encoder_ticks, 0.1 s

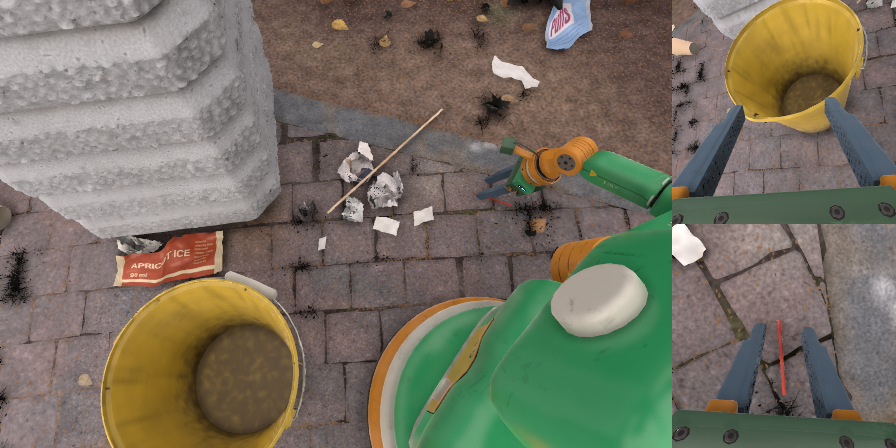R joints 108 127 -130 108 -99 48 -23, 231 -415 38, 40 5 -92, 11 -99 0, 36. L joints 101 123 -55 112 132 -90 131, 256 327 365, 67 -39 -63, -68 -68 -29, 80. Torso joints 16. Camera 227 98 846, 25 -27 -93, -79 -62 -4
3277,3495,570,3279,916,2595,1781,36,3198,3447,1427,3318,3548,1025,3539,80,16

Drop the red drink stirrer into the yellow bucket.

3280,3489,557,3268,919,2590,1772,36,3198,3448,1427,3318,3548,1025,3539,80,16
